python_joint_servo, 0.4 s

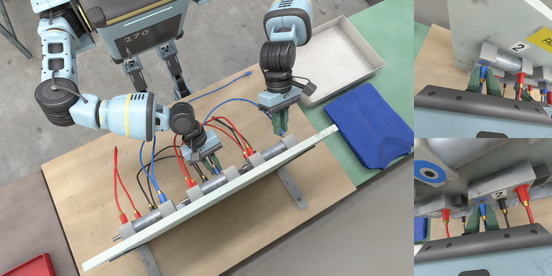R joints 126 17 -104 82 -113 57 -100, 674 -31 1070, 67 16 -73, 2 -98 -21, 15. L joints 140 35 -108 86 -97 57 -117, 674 176 1174, 67 -14 -73, 2 -98 21, 15. Torso joints 447. Base. Camera 783 -144 1853, -26 17 -95, 47 88 3
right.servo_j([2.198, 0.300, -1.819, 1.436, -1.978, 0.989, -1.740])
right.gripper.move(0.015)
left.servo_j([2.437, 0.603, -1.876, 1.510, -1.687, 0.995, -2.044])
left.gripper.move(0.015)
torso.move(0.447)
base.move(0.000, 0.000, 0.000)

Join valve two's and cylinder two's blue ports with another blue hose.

right.servo_j([2.195, 0.298, -1.819, 1.426, -1.985, 0.982, -1.741])
right.gripper.move(0.000)
left.servo_j([2.429, 0.595, -1.874, 1.490, -1.690, 0.983, -2.052])
left.gripper.move(0.000)
